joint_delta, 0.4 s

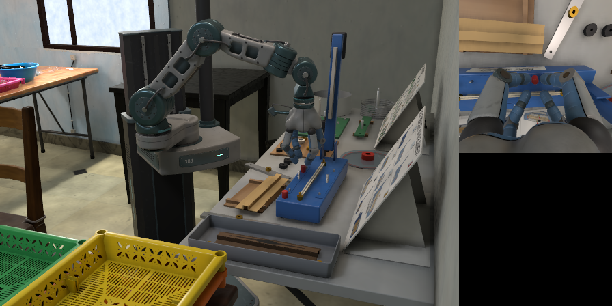R joints 48 -99 34 82 -9 63 -25, 433 248 106, -5 5 -100, 10 99 5, 32, tips 0 -26 157, 25 0 157, 0 26 157, -26 0 157. Torso joints 533. Base. Camera 1571 -578 613, -84 43 -33, 46 89 -2

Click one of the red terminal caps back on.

R504495525517511458491501t500500500i500500500m500500500r500500500 B500500500
